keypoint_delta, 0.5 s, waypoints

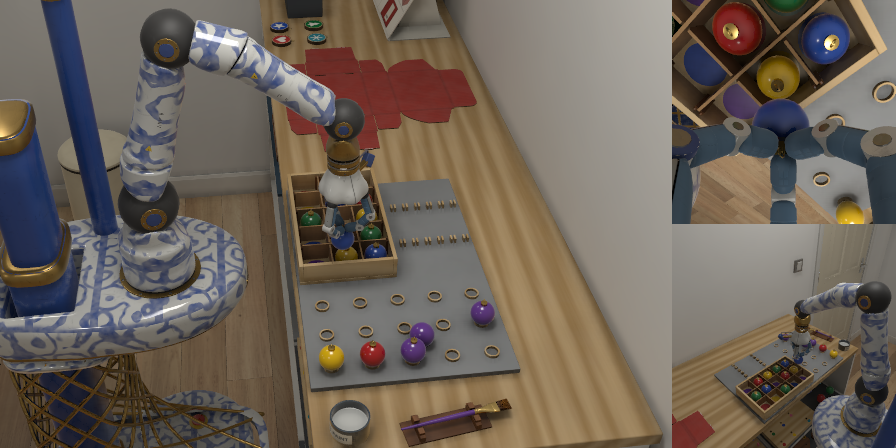R 13 1060 1296, 0 100 0, 47 0 -88, 6, tips 0 -13 132, 9 5 133, -9 5 133. Base. Camera 1191, 0 63 78, 100 0 0

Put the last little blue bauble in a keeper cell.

R444510573501499495495499507t500505497i493496495m507496495 B500500500
